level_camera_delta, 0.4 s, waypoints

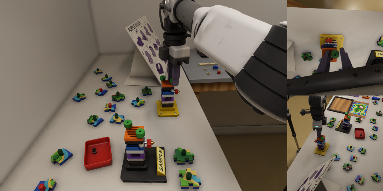R 85 257 525, -1 100 0, 26 0 -97, 26. Base. Camera 386, -3 51 86, 100 5 0

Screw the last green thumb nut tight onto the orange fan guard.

R500499500502388500500 B500500500
